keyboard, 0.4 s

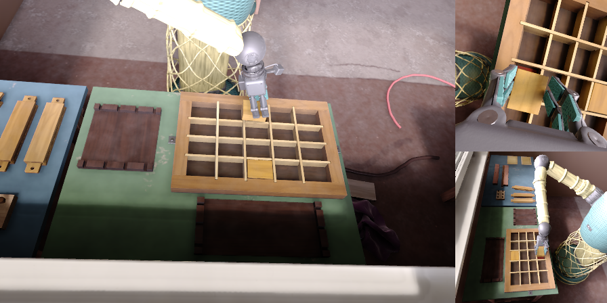R 186 747 624, 32 95 -2, -4 0 -100, 63. Camera 836, 9 86 51, 99 -10 0

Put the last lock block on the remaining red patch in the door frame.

> d13 f4 w9 q2 x8
